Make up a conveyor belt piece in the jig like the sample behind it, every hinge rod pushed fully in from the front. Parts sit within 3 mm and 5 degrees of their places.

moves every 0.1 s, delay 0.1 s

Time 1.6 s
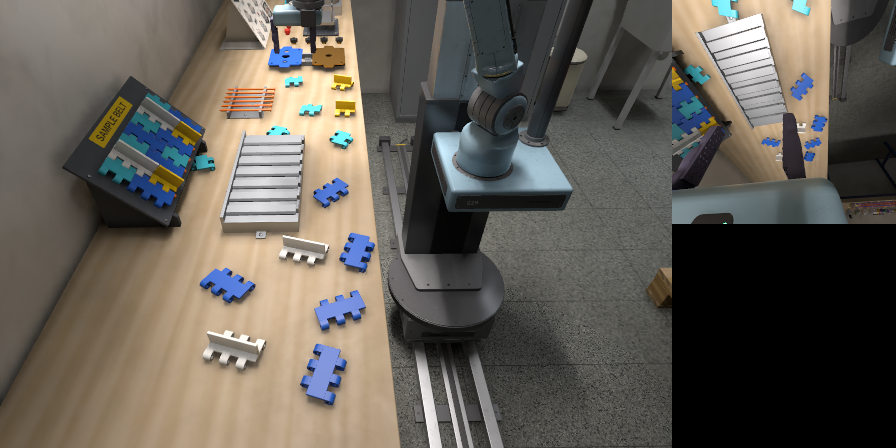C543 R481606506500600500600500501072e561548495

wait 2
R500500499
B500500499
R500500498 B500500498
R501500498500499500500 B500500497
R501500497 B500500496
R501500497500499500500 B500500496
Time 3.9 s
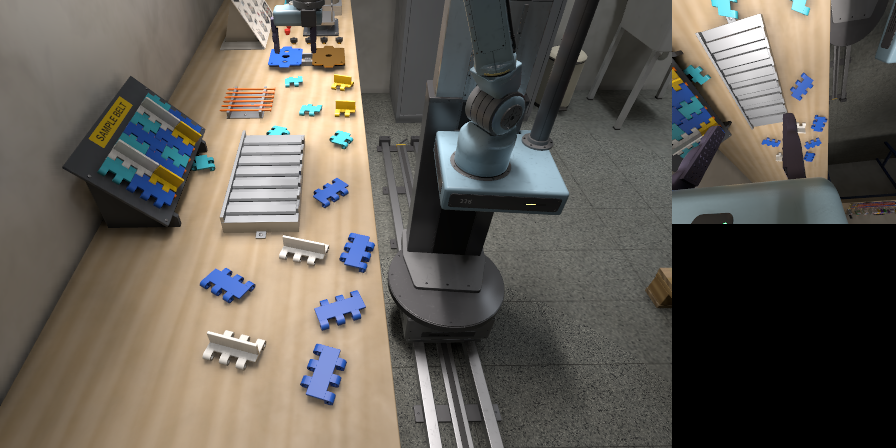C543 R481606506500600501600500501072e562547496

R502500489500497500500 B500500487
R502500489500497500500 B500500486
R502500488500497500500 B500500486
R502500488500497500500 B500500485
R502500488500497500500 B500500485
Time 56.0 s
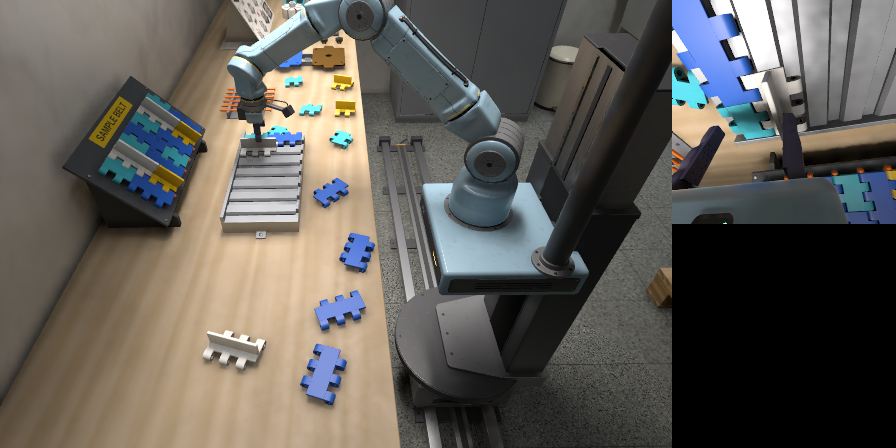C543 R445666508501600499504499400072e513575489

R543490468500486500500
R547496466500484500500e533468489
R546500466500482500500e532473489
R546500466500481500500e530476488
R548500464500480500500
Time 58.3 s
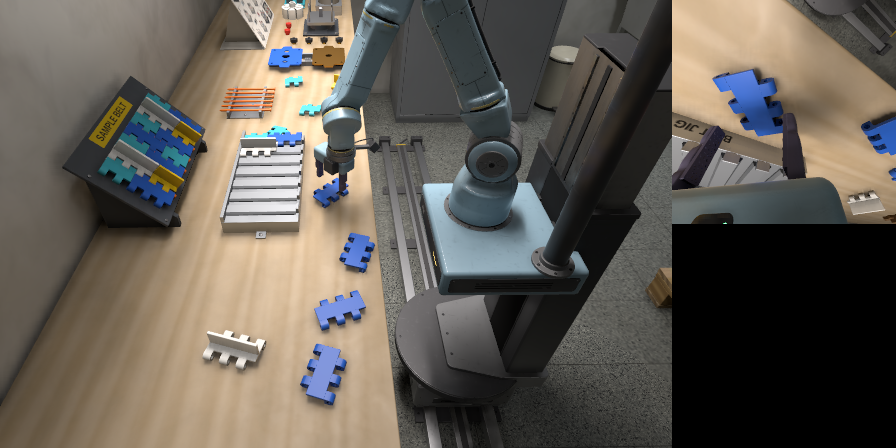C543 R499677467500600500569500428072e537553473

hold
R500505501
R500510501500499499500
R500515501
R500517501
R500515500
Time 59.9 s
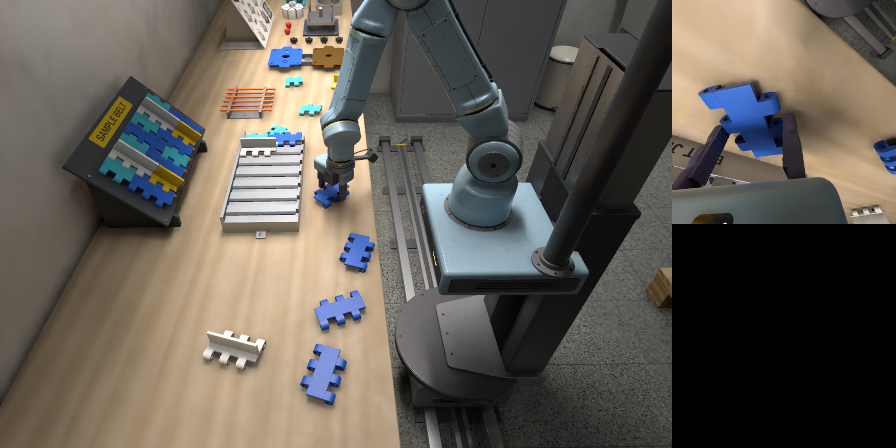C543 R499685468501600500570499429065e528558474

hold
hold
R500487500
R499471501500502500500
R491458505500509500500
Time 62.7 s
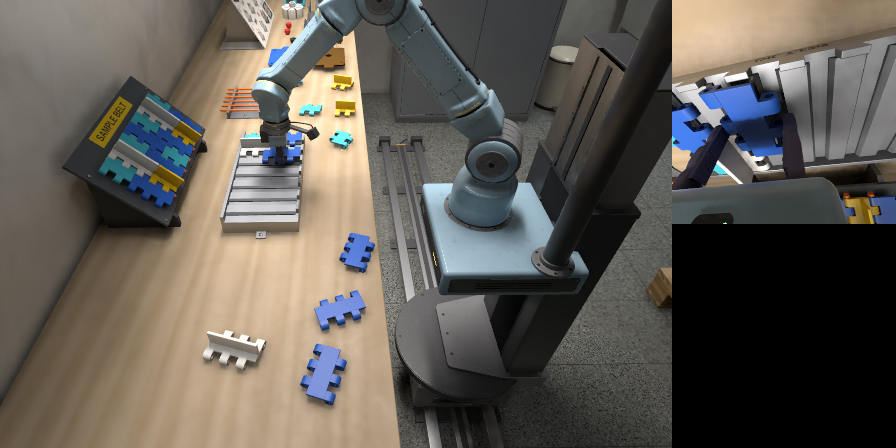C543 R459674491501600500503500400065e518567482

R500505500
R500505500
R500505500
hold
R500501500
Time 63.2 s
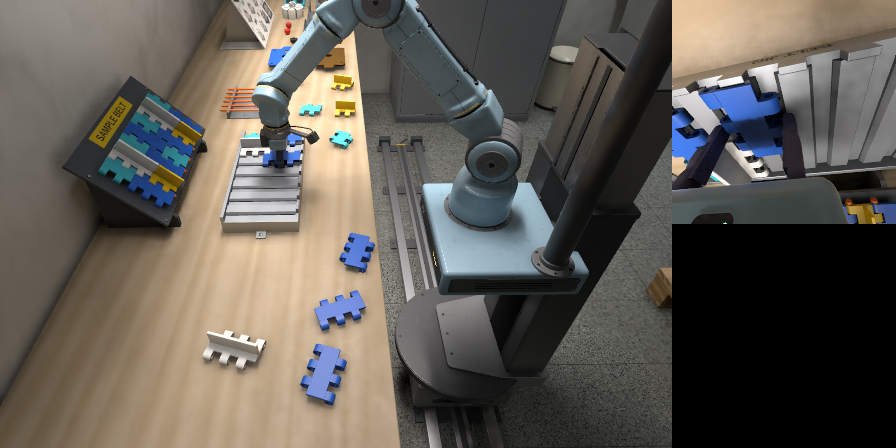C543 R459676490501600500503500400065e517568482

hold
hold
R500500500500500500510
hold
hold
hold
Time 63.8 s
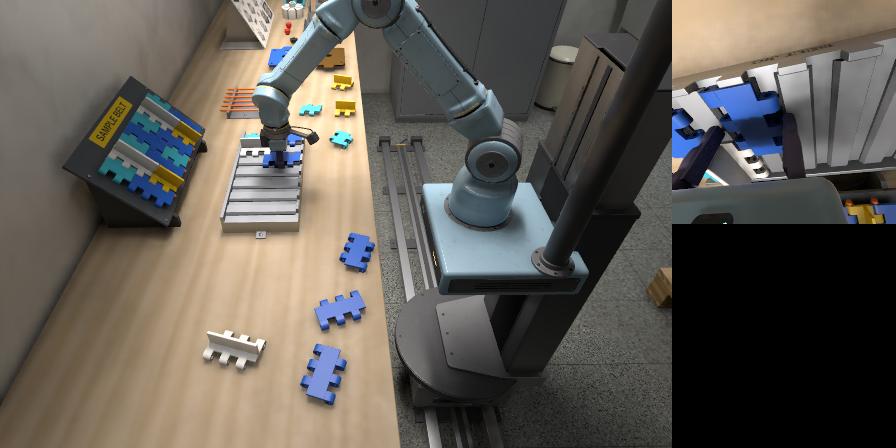C543 R459676490501600500503500400072e517568482

R500499500
R500497499
R501491496
R503482490
R509481476500499500500
R515487457500498500500
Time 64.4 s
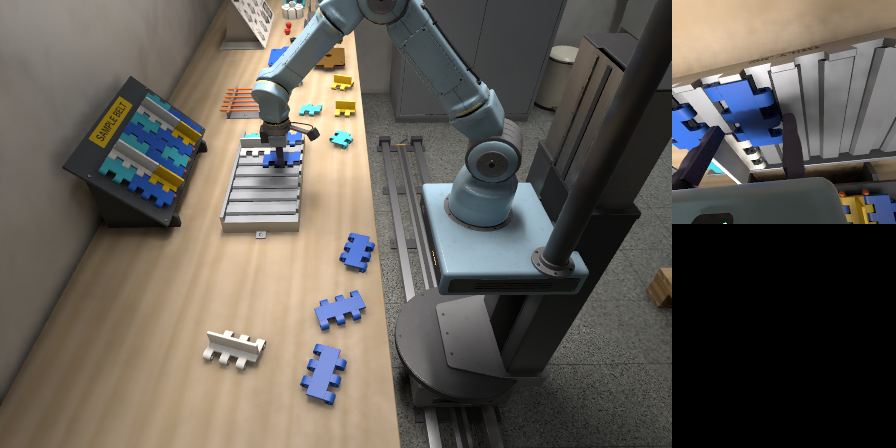C543 R461670485501600500504500400072e521564478

R519494444500496500500
R521497439500495500500
R522499440500495500500
R522500441500495500500
R521501441499495500500
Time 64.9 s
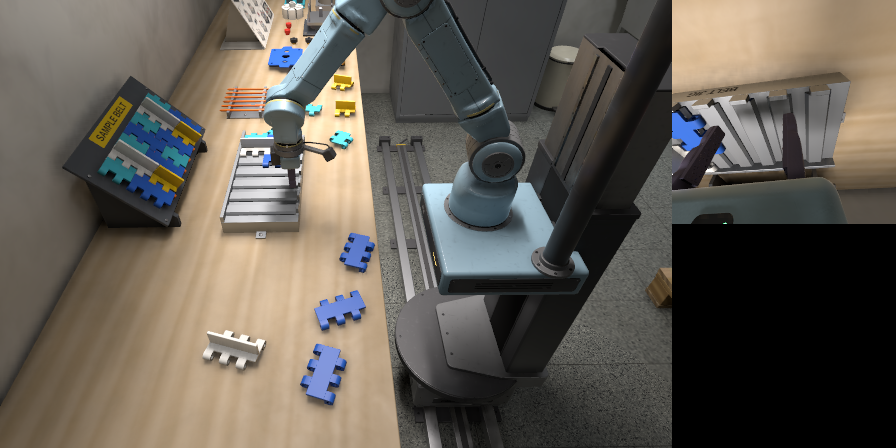C543 R472668454501600500512500401072e527557462

R521500440499495500500
R521500441500495500500
R521500439500494500500
R521500439500494500500
R521500441500494500500
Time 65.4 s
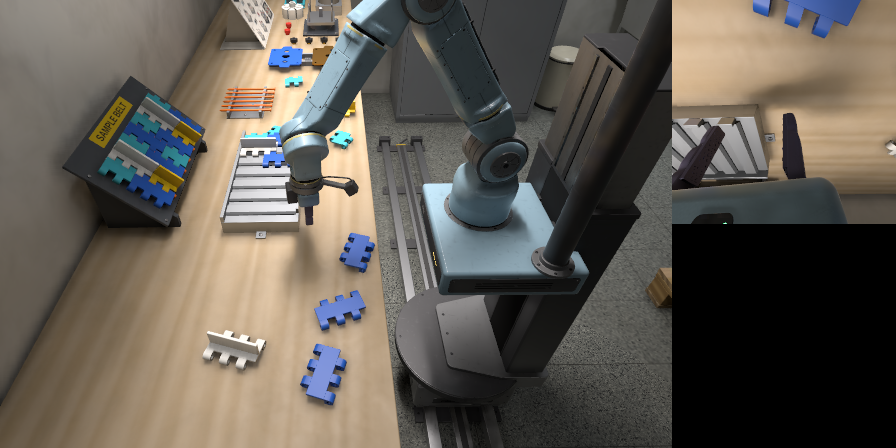C543 R484668421500600500522500402072e532556447

R521500441500495500500
R521500440500495500500
R521500441499495500500
R521500441499495500500e502507473
R521504443500496500500e500510471
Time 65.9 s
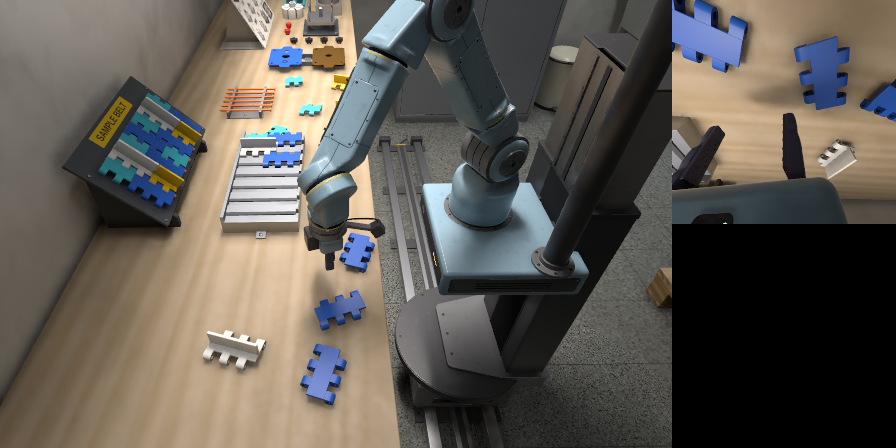C543 R495668389500600500531500405072e534558431

R519511448500497500500
R513517462500498500500
R506520481
R502516495
R500507499
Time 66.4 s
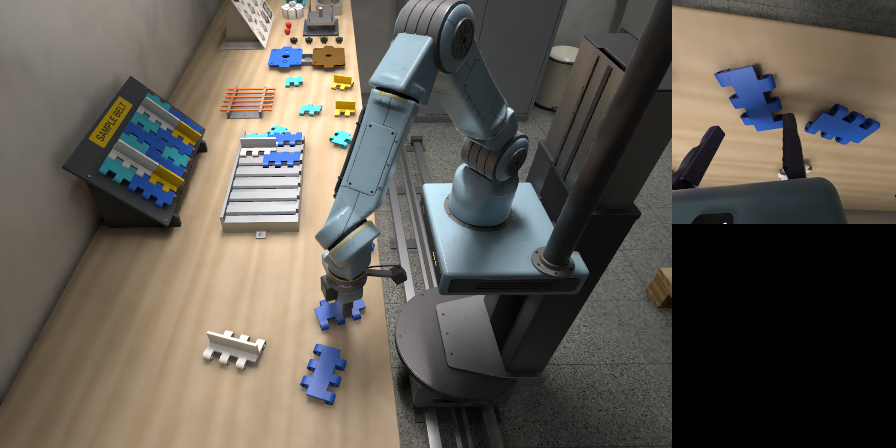C543 R501676372500600501534501406072e532565418

hold
hold
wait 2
R500505502499499499500
R501511503
R501516503
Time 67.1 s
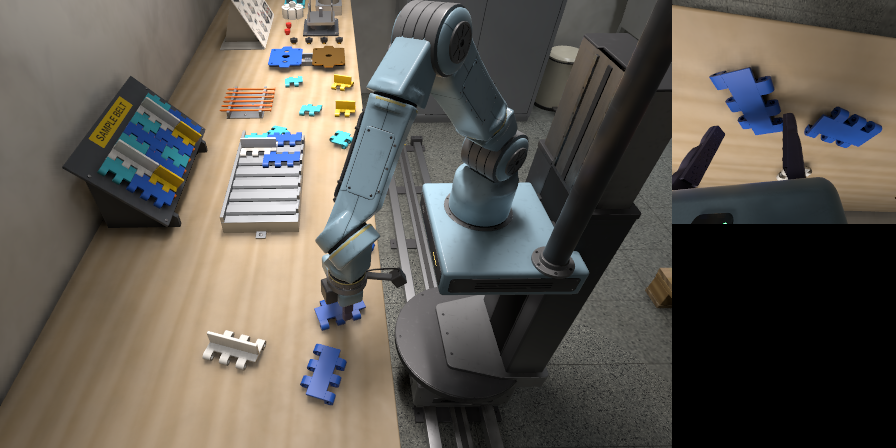C543 R501678373501600500535499406072e531566418

R501518502500499499500
R500515501
R500509500
R501504500
hold
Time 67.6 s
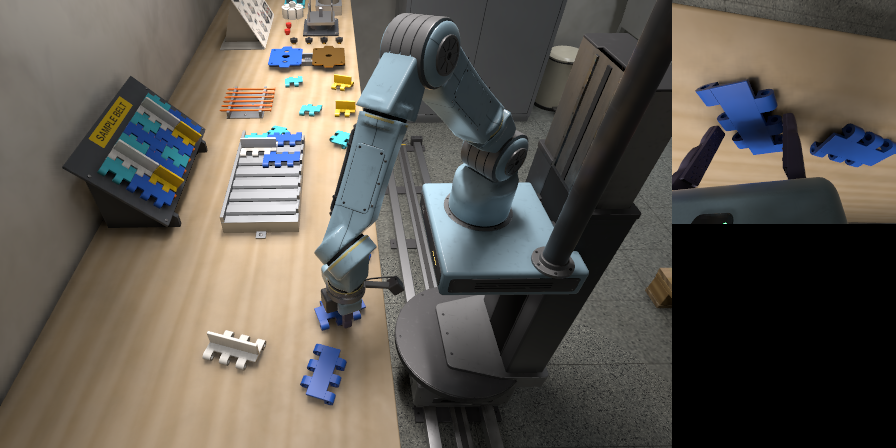C543 R502685373502600499536499407072e528569416

hold
hold
R500500500500500500489
hold
hold
hold
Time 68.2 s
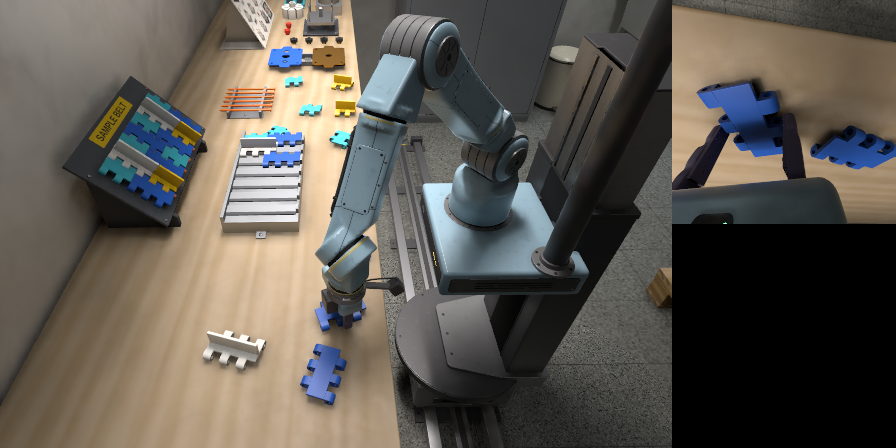C543 R502685374502600500536499407065e528569416

hold
R500500500500500500494
hold
hold
R500486500
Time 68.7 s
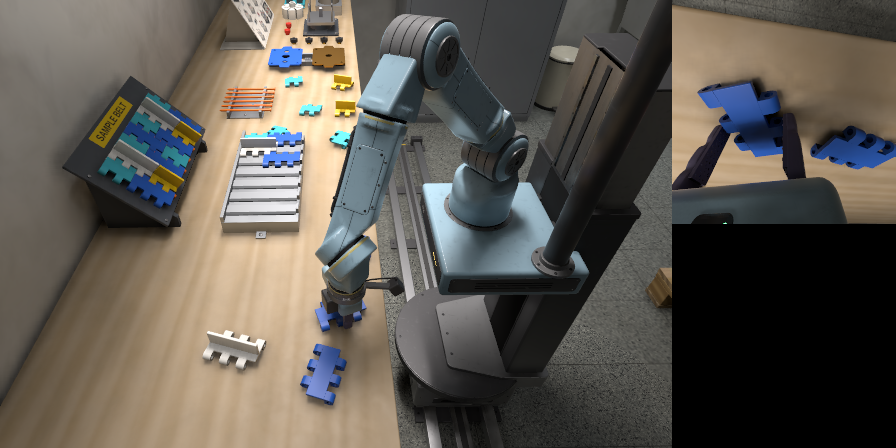C543 R502685374502600499536499407065e528569416

R499471502
R493460514500502500500
R484458527500503500500
R476470542500504500500
R472488550500504500500
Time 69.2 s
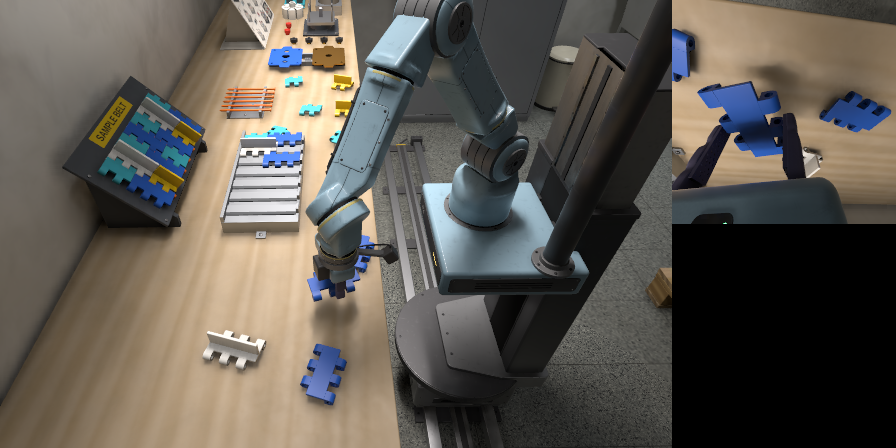C543 R495667384501600499532499405065e533559429

R469498554500505500500
R469499555500506500500
R469500556500506500500
R468500557501506500500
R469500555501506500500
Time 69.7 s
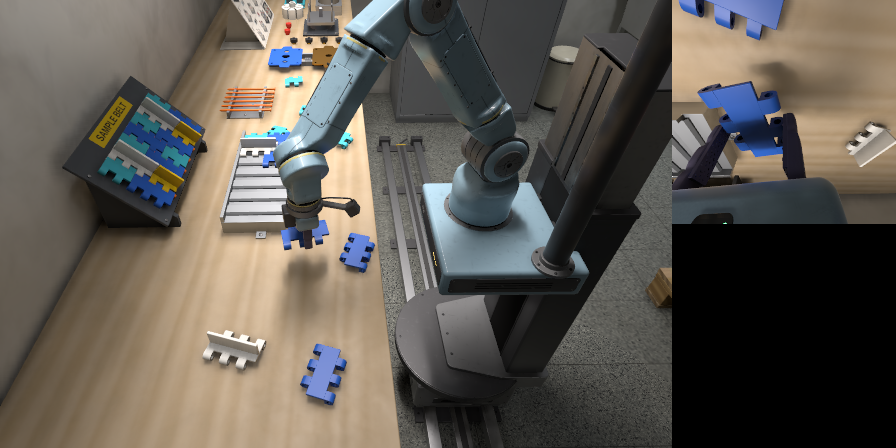C543 R478666414501600499522499403065e528558445

R469500555500506500500
R470500555500505500500
R469500555500506500500
R469500554501506501500
R469500554501505501500
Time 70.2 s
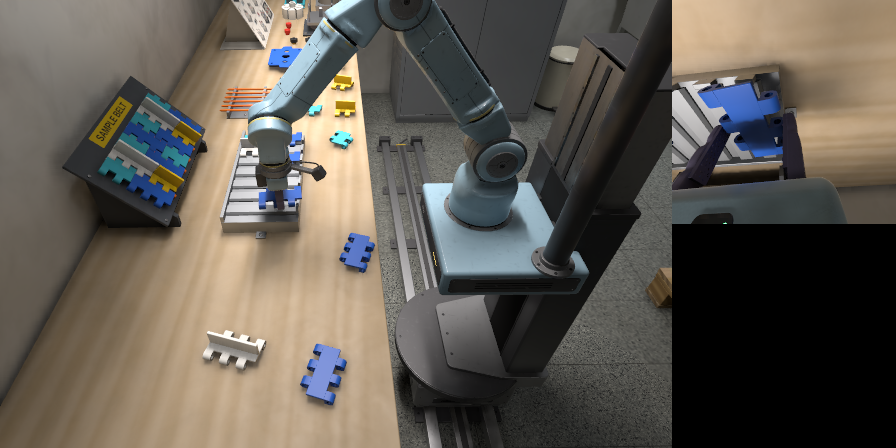C543 R461667444501600499512499401065e521562459

R469499555500505500500
R469501555500505500500
R471502552500504500500
R474504547500503500500
R482508532
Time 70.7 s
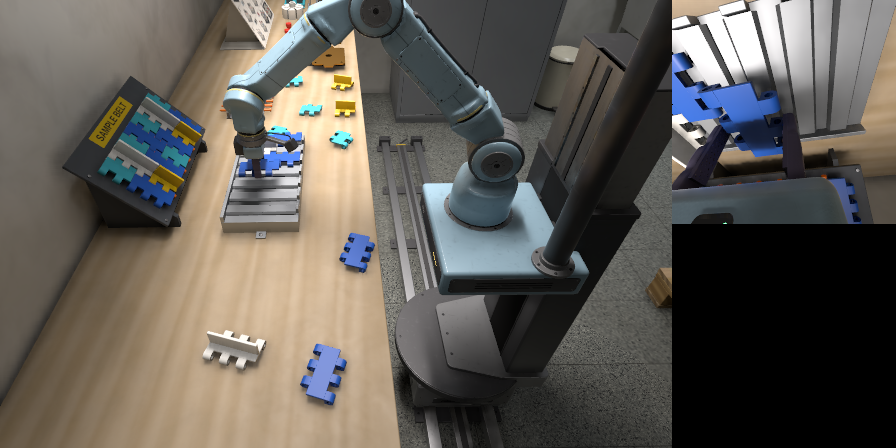C543 R445667473502600499504499400065e513570472

R490511517501502501500
R496508506501501501500
R499503501500500500500
hold
hold
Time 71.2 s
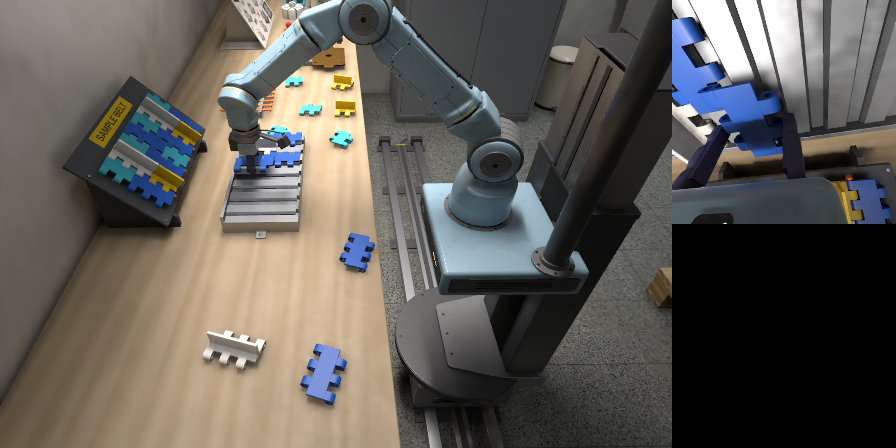C543 R443671477501600499503499400065e510574475

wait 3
R500500500
R500502501
R500504501500499500500
R500505501
R500505500
R500505500
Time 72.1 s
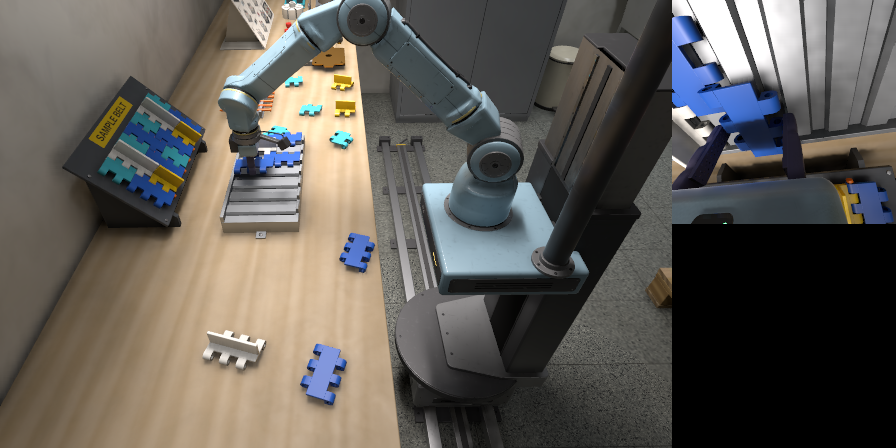C543 R443672478501600499503499400065e509575475

R500505500
R500505500
R500506500
R500506500
R500504500
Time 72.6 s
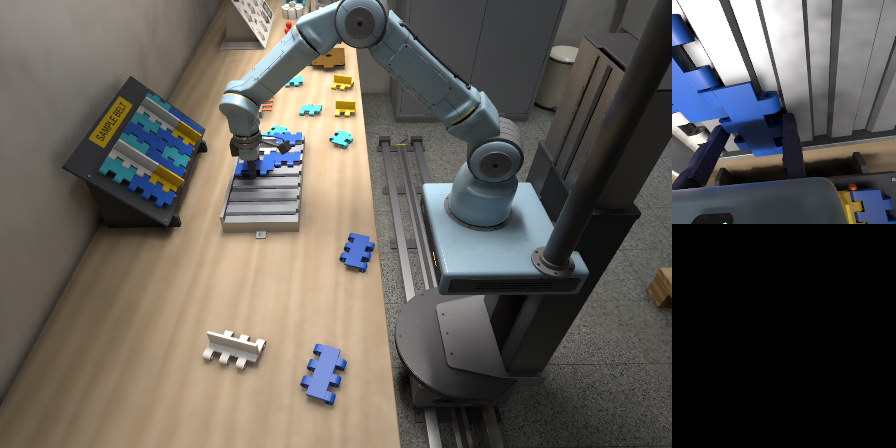C543 R443675478501600499503499400065e508576475

hold
hold
R500500500499500500510
hold
hold
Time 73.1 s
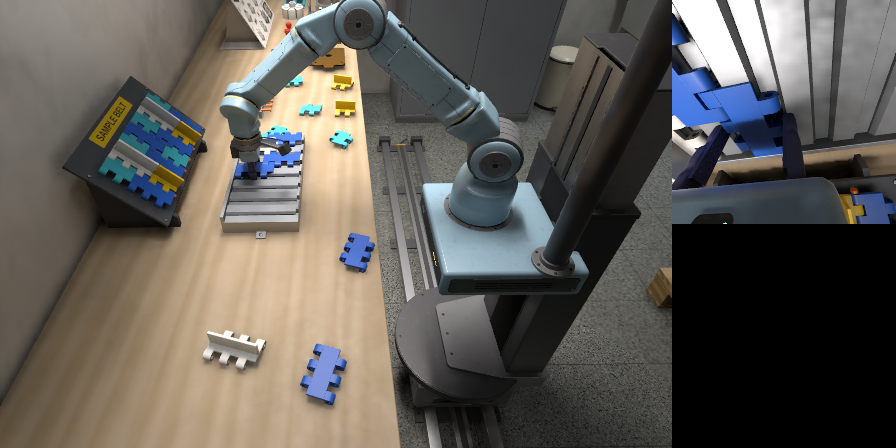C543 R443676478501600498503498400071e508576476

hold
hold
R500498500
R501495499
R505487495501499500500
R511481490501497500500
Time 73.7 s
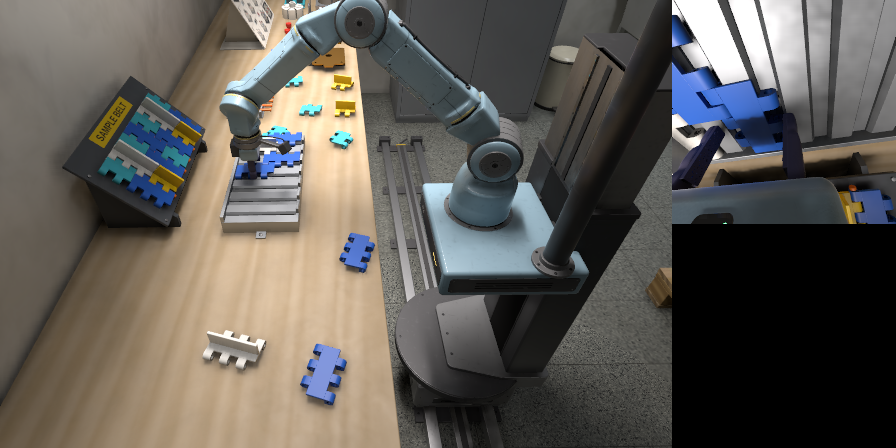C543 R444674477501600499504499400072e509574475

R526483478500491500500
R540490468500484500500
R547495462500480500500e528475490
R547499461500478500500e526478491
R548501461500475500500
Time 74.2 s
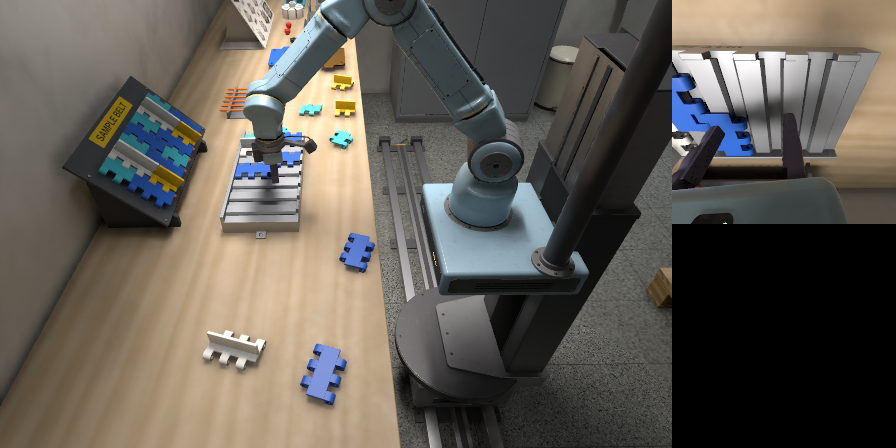C543 R464668460501600499533499406072e523561469

R547500461500474500500
R549500460500473500500
R548500461500473500500
R547500462500474500500
R547500462500475500500
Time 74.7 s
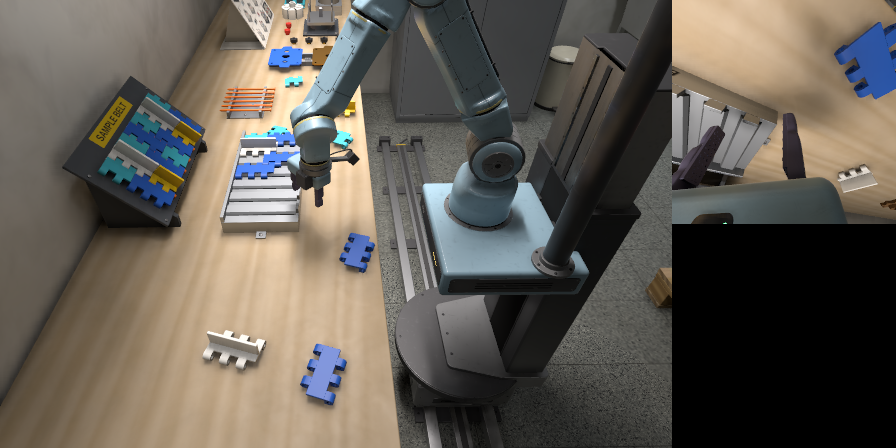C543 R490668439500600500575500433072e535553461

R548501461500476500500
R547502461500478500500
R543508464500481500500
R537515470500485500500
R522519482500492500500
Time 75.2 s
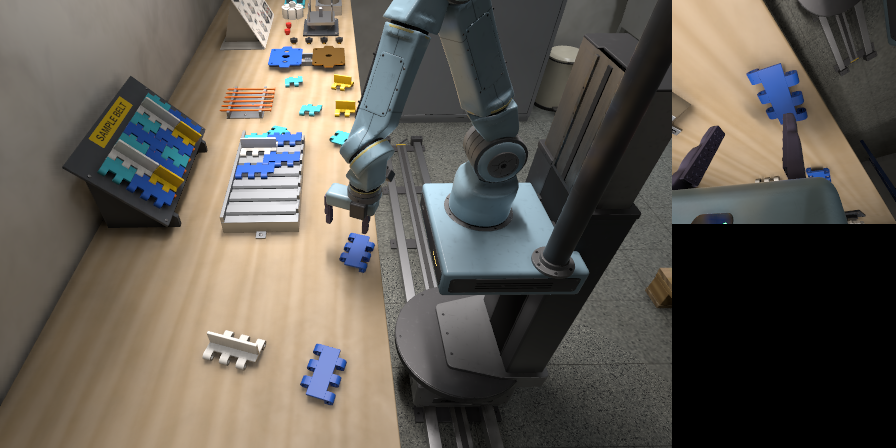C543 R514672420500600500594500466072e542550450

R509518493
R502511498
hold
hold
hold
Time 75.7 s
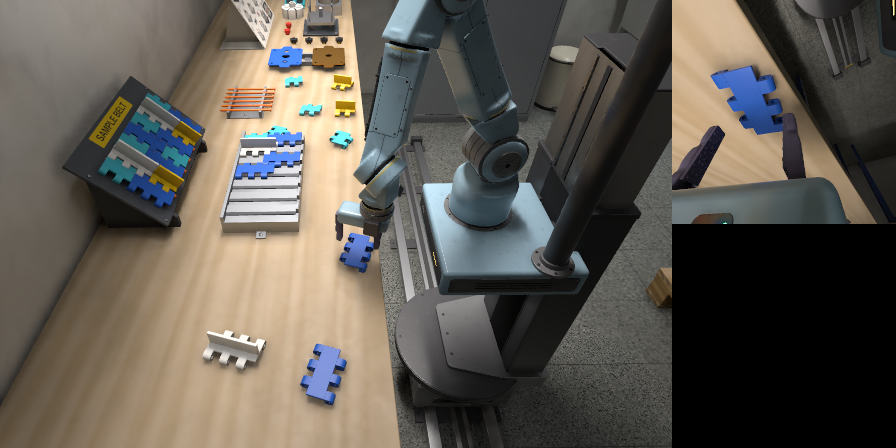C543 R517677418500600500595500468072e539552446

hold
R500505502500499499500
R500510503
R500516503500499499500
R501518502500499499500
R500515501
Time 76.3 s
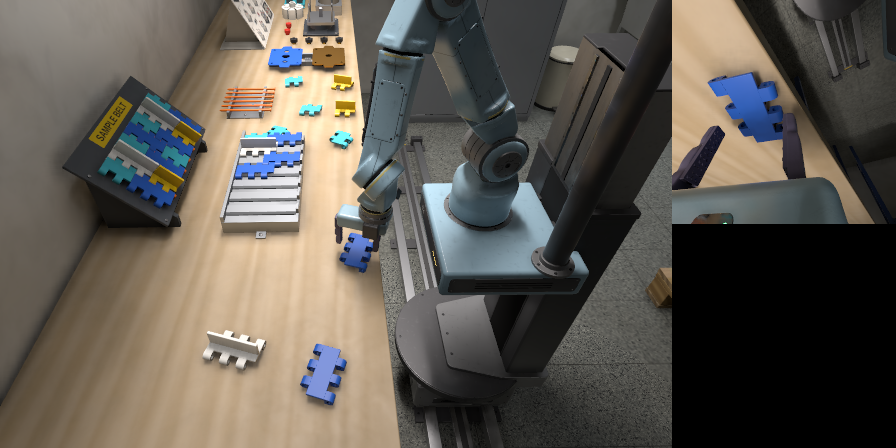C543 R517682419501600500595499470072e533555443

R500509500
R500504500
hold
hold
hold
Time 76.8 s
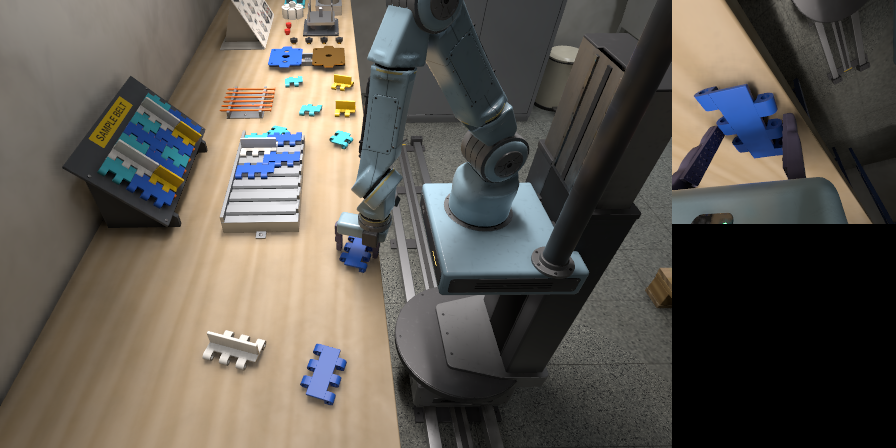C543 R517685419502600500595498470072e531557441

R500500500500500500489
hold
hold
hold
hold
R500500500500500500494
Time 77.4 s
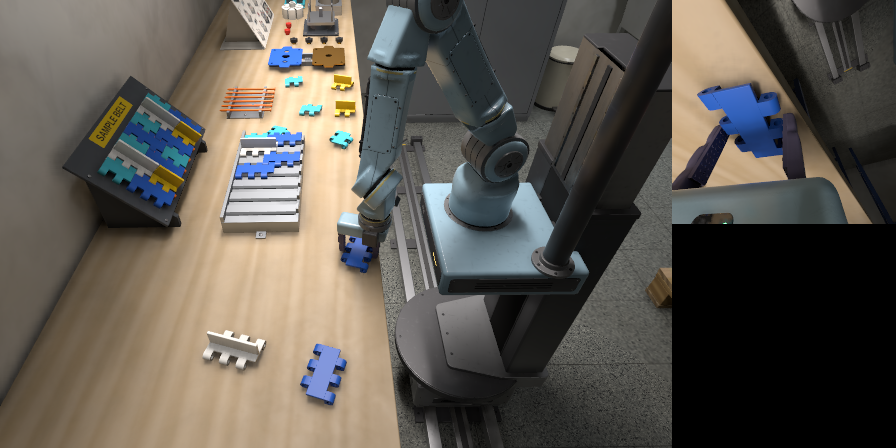C543 R517685419502600500595499470065e531557441

hold
hold
R500487500
R498473501500501500500
R490461509500508500500
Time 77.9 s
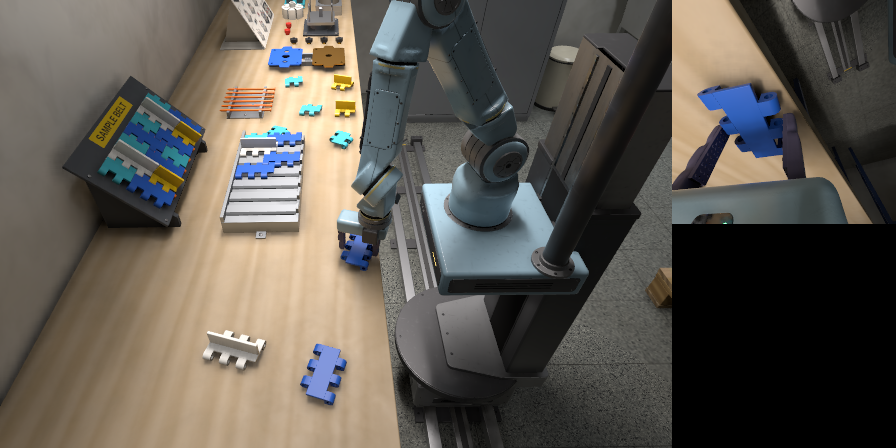C543 R516679419501600500595499469065e536554446

R479458517500516500500
R467469528500523500500
R458485535500527499500
R454497538500529499500
R453499539500532500500
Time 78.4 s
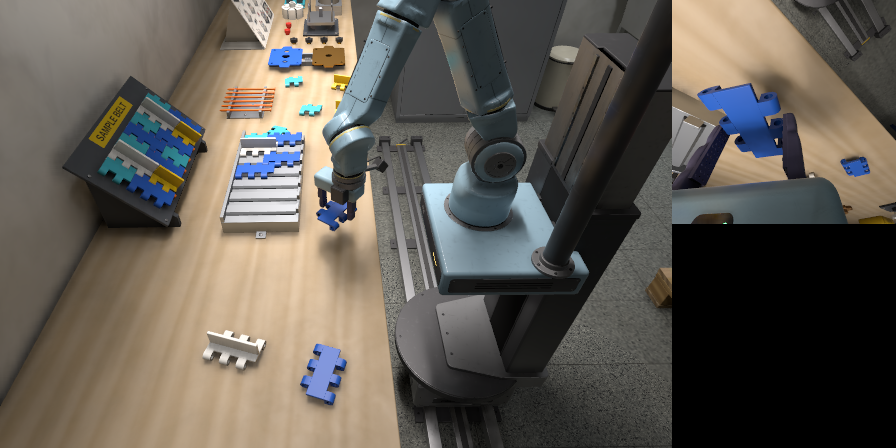C543 R498666434502600500573498432065e540550459

R453500538500532501500
R452500538501532501500
R453500539501531500500
R453500539500529500500
R456502537500525500500
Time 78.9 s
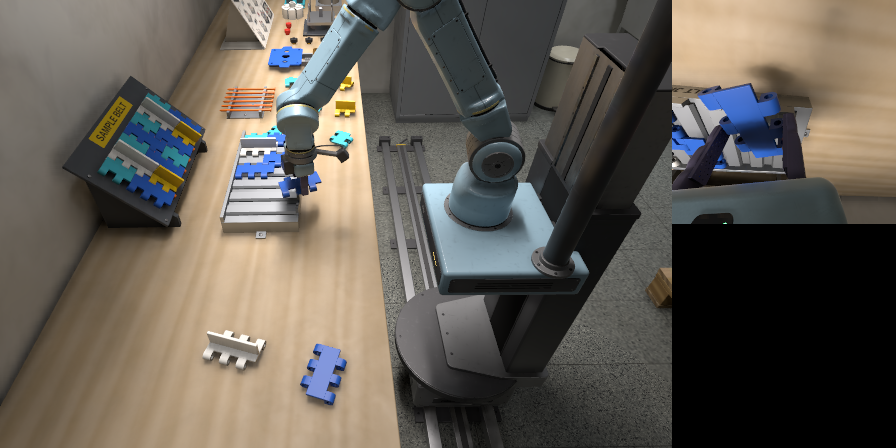C543 R472666455502600499523499403065e528557466

R462505531500519500500
R474508521500512501500
R486510512501506501500
R495507504
R498503500500500500500
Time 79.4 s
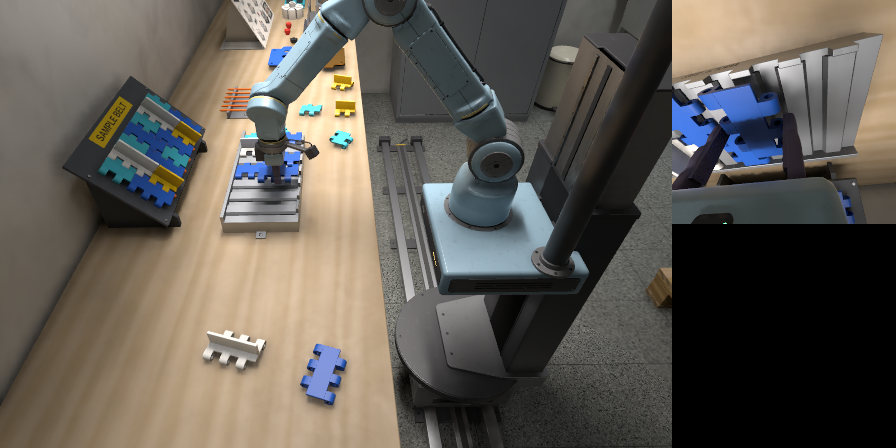C543 R460670465501600499502499400065e520564469

R500500500
hold
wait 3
R501501500
R501503500
R501505501
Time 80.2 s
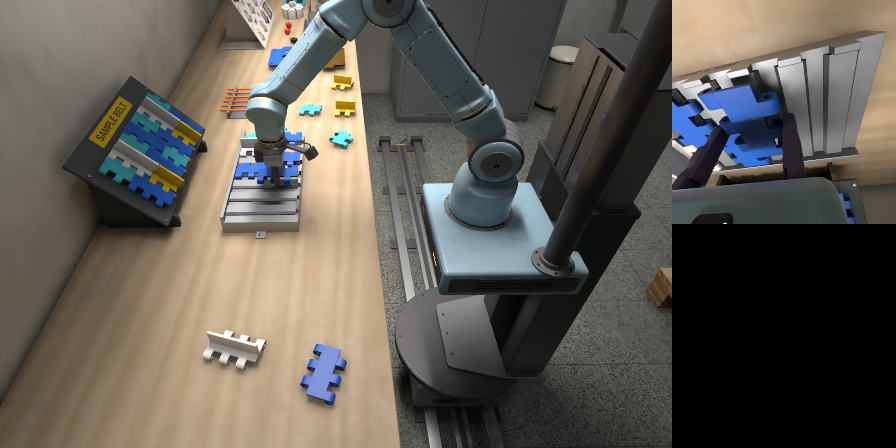C543 R460671465501600499503499400065e519564470

R501505501
R500505500
R499505500
R499505500
R500505500
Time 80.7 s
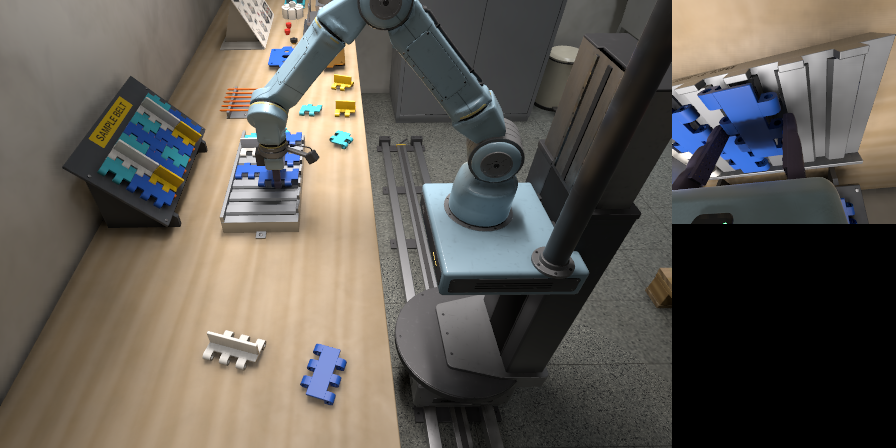C543 R460674466501600499503499400065e518565470

R500505500
R500505500
R500504500
hold
hold
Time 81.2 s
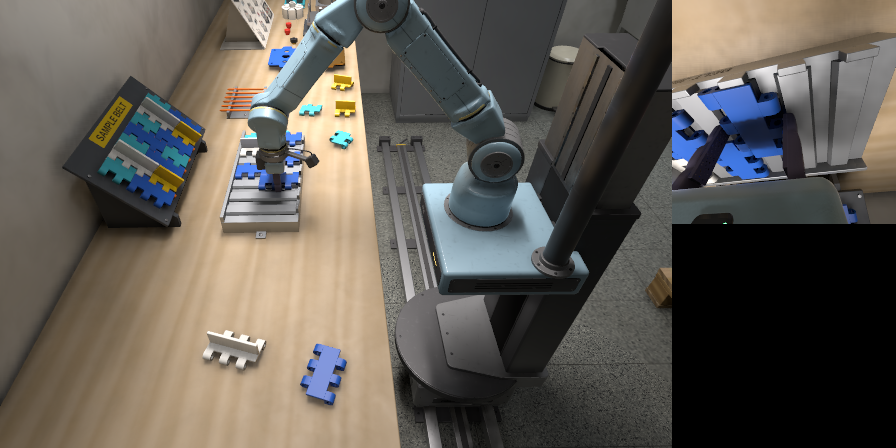C543 R460676465501600499503499400065e517566470

hold
R499500500
R498500500
R498502500
R499504500
hold
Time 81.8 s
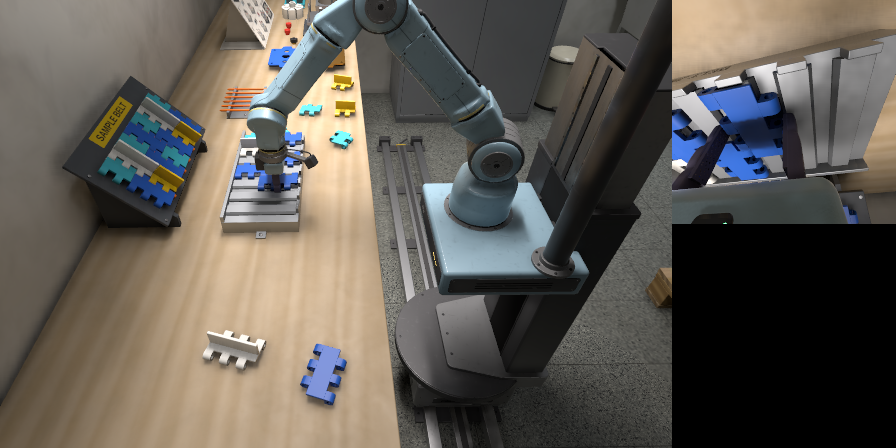C543 R459676466501600500502500400065e516567469

R500500500
hold
hold
R500500500
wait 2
R500500500500500500510
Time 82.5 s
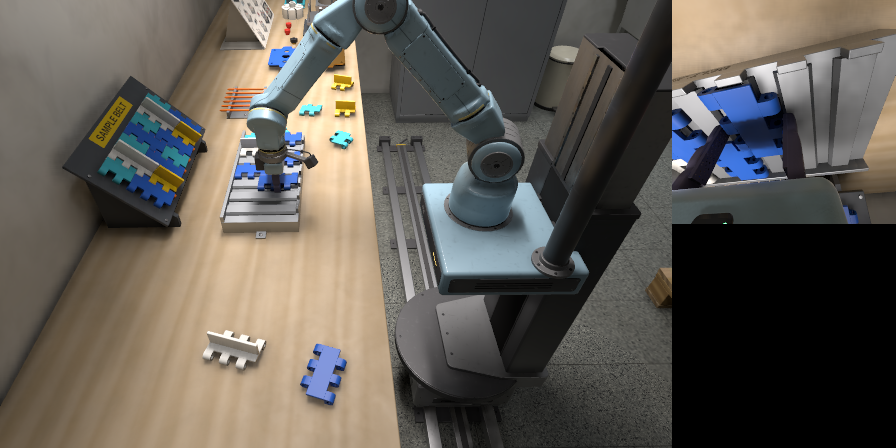C543 R459676466501600499503499400065e516567470

hold
hold
hold
R500499500
R500497499
R500491497
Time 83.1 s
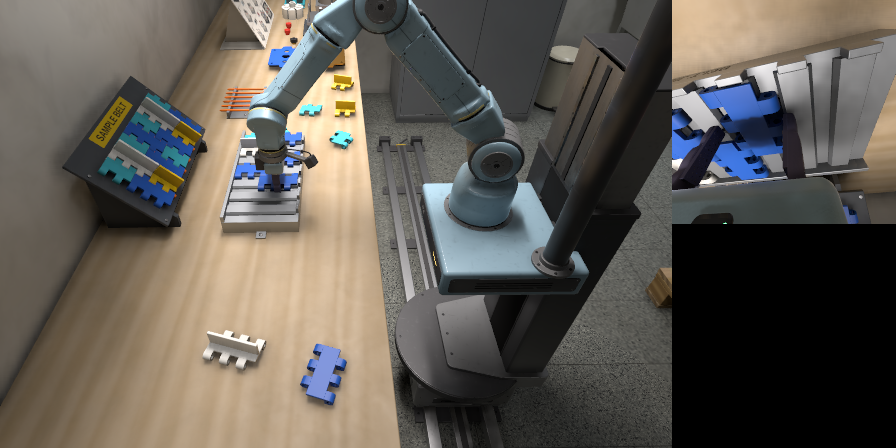C543 R459676465501600499502499400072e516566470

R500482493
R498478479500501500500
R496483458500503500500
R494491442500504500500
R494497439500504500500
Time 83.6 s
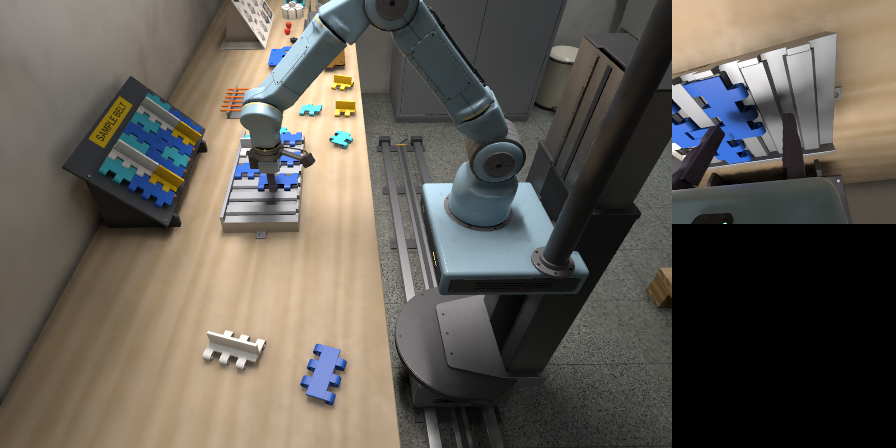C543 R458667449501600499499499400072e519564461

R494499439500505500500
R494500440500506500500
R494500439500506500500
R494500439500505500500
R494500440500505500500
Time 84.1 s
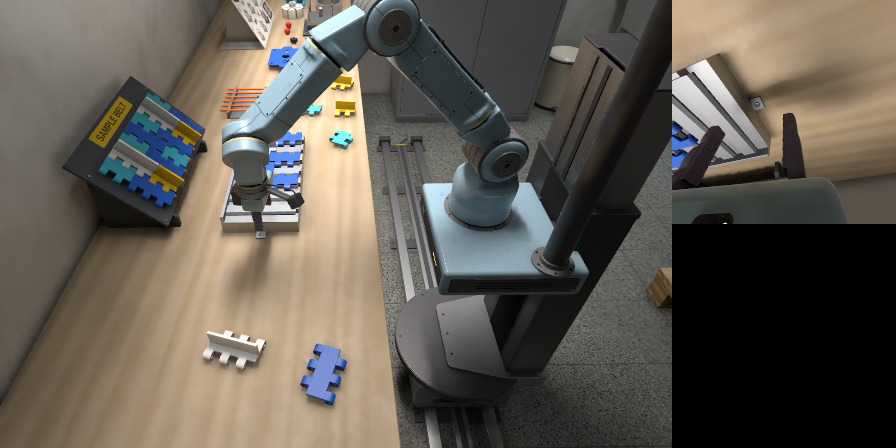C543 R454667416501600500489500401072e516569442

R494500439499506500500
R494500440500506500500
R493500440500506501500
R494500440500505501500
R494500438500505500500
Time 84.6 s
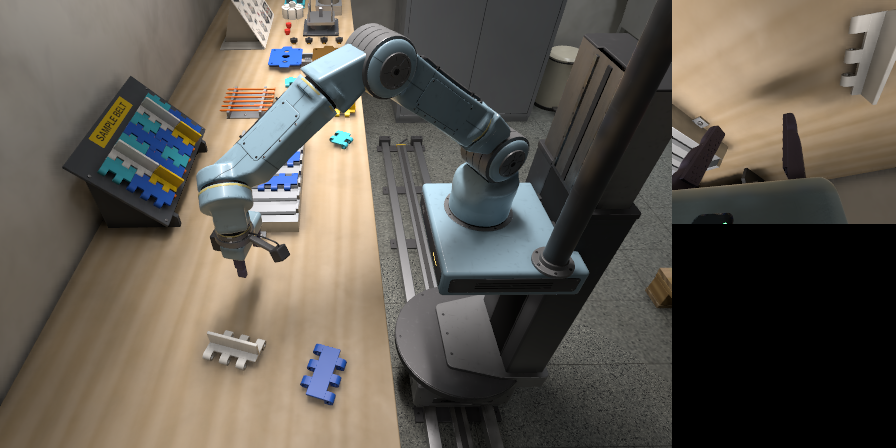C543 R451667383500600500478500403072e513580422

R494502441500504500500
R495504445499504500500
R496507458
R497511475
R498510489500501501500
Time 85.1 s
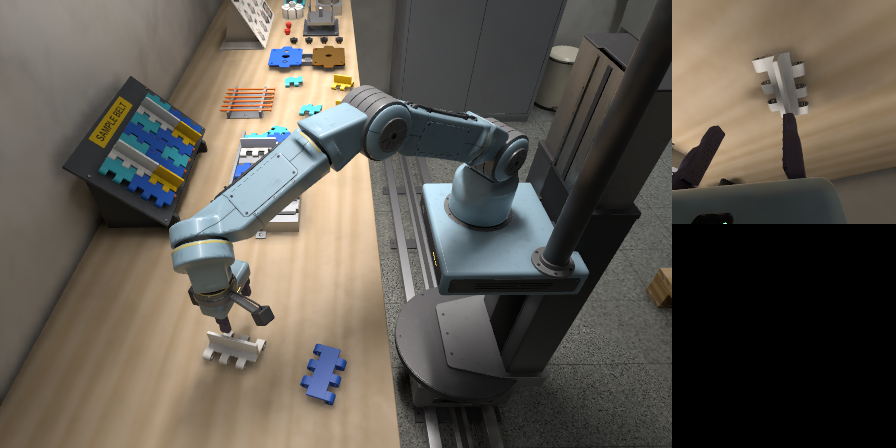C543 R449670358501600500472500404072e510596406

R499505497
hold
hold
R500500500
hold
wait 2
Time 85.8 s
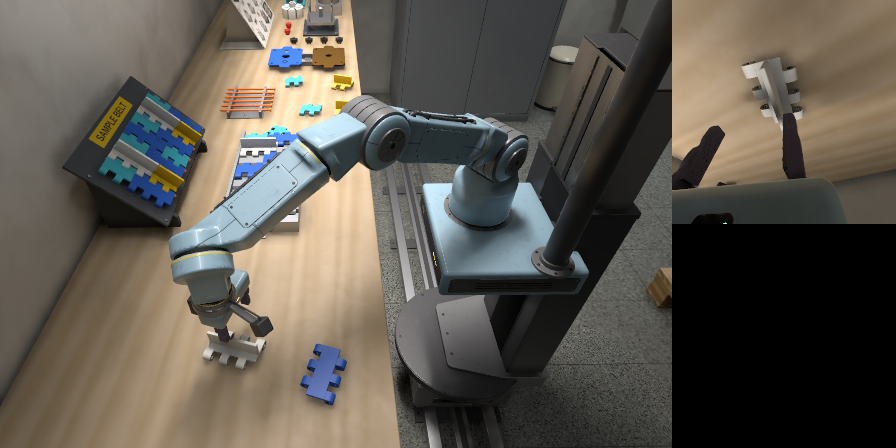C543 R448671357500600500471500404072e510597406

R501505501500499500460
R502511502500499500460
R502517502500499499460
R501519500500499499460
R501516500500499500471
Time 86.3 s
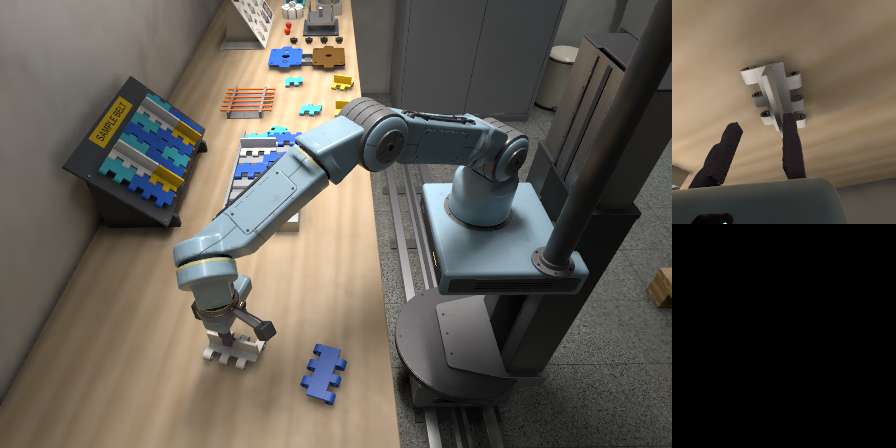C543 R449678358501600500473500404035e509599405

R501510500
R500505500
hold
R500500500
hold
hold
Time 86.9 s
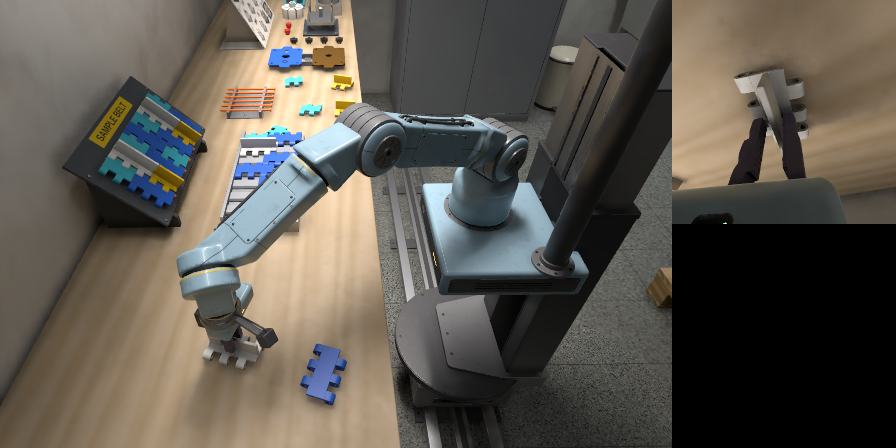C543 R449681357500600500474500404020e509600405

hold
R500500500499500500480
hold
hold
hold
hold
